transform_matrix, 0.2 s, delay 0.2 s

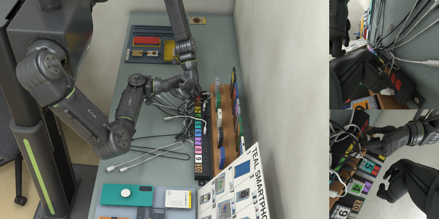R 484 55 140, 85 -51 -14, 53 83 17, 5, tips 15 27 91, 15 52 92, 5 36 62, -9 34 55, -18 33 50. L 503 148 44, 51 -10 -86, 22 98 2, 3, tips 14 -28 90, 15 -51 91, 5 -36 63, -8 -34 56, -18 -33 50. Base. Camera 492 -991 1109, -7 70 -71, 99 11 0
right matrix: -0.026 0.528 0.849 0.484 0.221 0.831 -0.510 0.055 -0.975 0.174 -0.138 0.140; gripper: 0.005; thumb: 0.015 0.027 0.091; index: 0.015 0.052 0.092; middle: 0.005 0.036 0.062; ring: -0.009 0.034 0.055; little: -0.018 0.033 0.050
left matrix: -0.834 0.219 0.506 0.503 0.199 0.975 -0.095 0.148 -0.514 0.021 -0.857 0.044; gripper: 0.003; thumb: 0.014 -0.028 0.090; index: 0.015 -0.051 0.091; middle: 0.005 -0.036 0.063; ring: -0.008 -0.034 0.056; little: -0.018 -0.033 0.050
base: 0.000 0.000 0.000

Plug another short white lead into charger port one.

right thumb: 0.015 0.027 0.090; little: -0.018 0.033 0.051
left matrix: -0.830 0.219 0.513 0.503 0.199 0.975 -0.096 0.147 -0.521 0.023 -0.853 0.044; thumb: 0.014 -0.029 0.090; index: 0.014 -0.052 0.092
